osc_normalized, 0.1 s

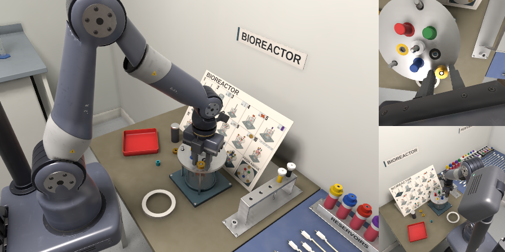R 438 -18 160, -1 0 -100, 57 -82 -1, 32. Base. Camera 132 -557 772, 35 72 -60, 91 -42 2

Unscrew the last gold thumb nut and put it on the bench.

[0.000, 0.000, 0.000, 0.000, 0.001, -0.332, 0.42, 0.000, 0.000, 0.000]
